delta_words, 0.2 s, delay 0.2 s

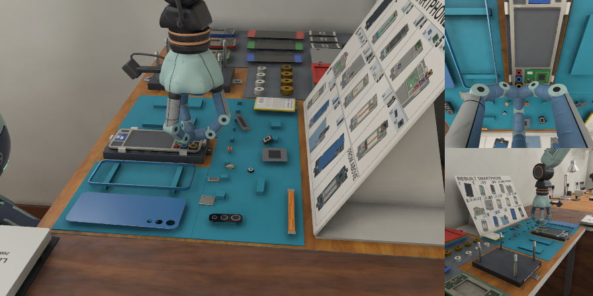R -47 367 711, 0 100 0, 59 0 81, 0, tips 0 -6 131, 6 3 131, -6 3 131. Base. Camera 399, 0 47 88, 100 0 0

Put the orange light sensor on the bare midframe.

R up 12 open 8t500494501i505502501m495502501 B500500500
